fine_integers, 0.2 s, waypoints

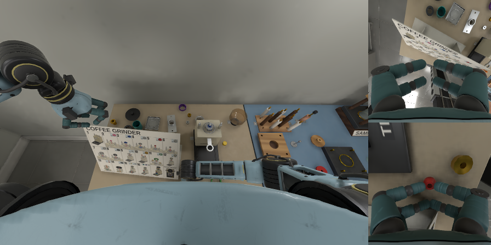R 206 -16 736, 0 0 -100, -100 0 0, 12, tips 19 -14 109, 19 14 109, -19 6 108, -19 -6 108. L 333 299 1126, 0 0 -100, 34 -94 0, 11, tips 19 14 109, 19 -13 109, -19 -13 109, -19 13 109. Base. Head 0 62. Camera 117 2 1524, 47 0 -88, 0 -100 0
20562,-1640,73620,-22134,22239,-15,1203,1857,-1380,10895,1857,1443,10905,-1857,642,10830,-1857,-622,10828,33288,29940,112647,-30939,-5381,12,1099,1857,1383,10926,1857,-1336,10901,-1857,-1323,10889,-1857,1340,10885,0,0,0,-9,10804

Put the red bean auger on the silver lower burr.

20586,-1651,73744,-22161,22266,83,0,1857,-1150,10780,1857,1028,10691,-1857,489,10644,-1857,-470,10641,33330,29844,112660,-30911,-5376,40,1075,1857,1370,10866,1857,-1352,10886,-1857,-1330,10884,-1857,1349,10880,0,-2,0,-26,10805
